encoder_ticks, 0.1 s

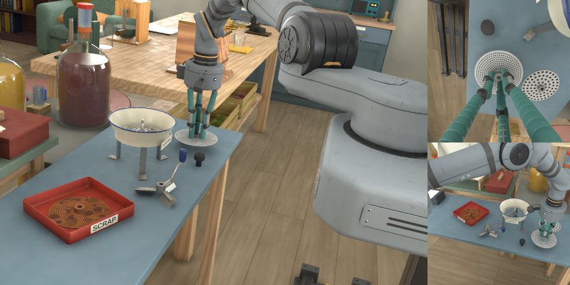R joints 23 30 71 60 -16 58 -31, 496 -447 49, 0 0 -100, 60 80 0, 19. Torso joints 681. Camera 168 738 550, 21 -90 -39, -95 -28 12
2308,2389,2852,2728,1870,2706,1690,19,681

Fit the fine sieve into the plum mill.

2310,2382,2774,2753,1849,2773,1676,1,681
